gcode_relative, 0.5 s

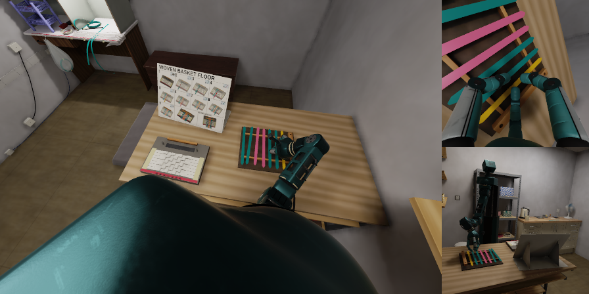R 593 139 78, 50 36 -79, 82 -47 31, 22, tips 0 -20 153, 16 9 153, -16 9 153. Base. Head 44 58. Camera 79 48 766, 38 37 -85, 70 -71 0

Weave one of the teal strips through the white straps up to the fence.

G91 G1 X-2.4 Y-2.6 Z-16.3 A-4.8 B6.4 C0.2 S21.6
